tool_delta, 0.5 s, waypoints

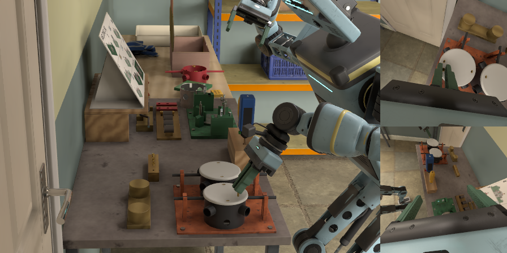R 192 460 2009, -31 64 -70, -92 -40 4, 110. L 134 688 1354, -56 82 -13, -21 1 98, 8. Camera 1630, 1 37 93, 100 -2 0

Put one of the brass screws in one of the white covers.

R500500500 L508501508500500500493
